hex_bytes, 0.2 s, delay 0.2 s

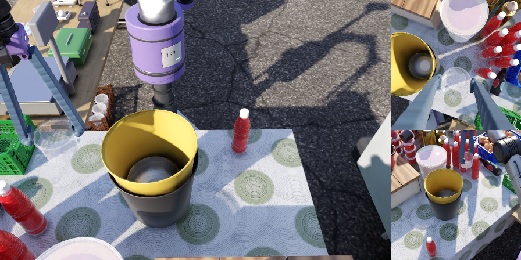R -396 642 562, 0 100 -1, -97 0 -26, 103. Camera 1086, 0 75 66, 100 0 0

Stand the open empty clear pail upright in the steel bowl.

8885B97CA80E8156A0757
